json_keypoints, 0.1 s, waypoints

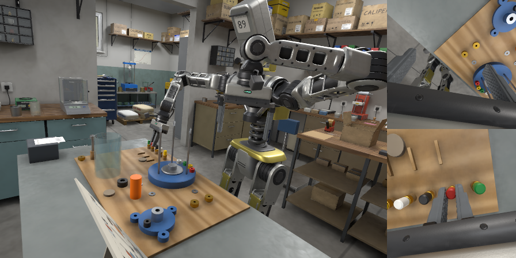R 436 -277 901, 33 7 -94, 18 -98 -1, 14. L 400 350 1152, 0 0 -100, 71 -71 0, 110. Base. Camera 793 789 1301, -47 -84 -26, -88 46 9
{"right": {"points": [395.7, -285.3, 1014.1, 432.5, -260.4, 901.3, 438.8, -294.1, 901.1]}, "left": {"points": [400.4, 350.9, 1271.7, 446.1, 304.5, 1151.8, 354.3, 396.5, 1151.6]}, "base": [0.0, 0.0, 0.000]}

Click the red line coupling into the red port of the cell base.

{"right": {"points": [394.9, -284.0, 1016.5, 433.4, -266.8, 903.8, 437.2, -286.8, 903.8]}, "left": {"points": [399.4, 351.4, 1271.5, 445.2, 304.9, 1151.6, 353.4, 396.9, 1151.4]}, "base": [0.0, -0.1, 0.000]}
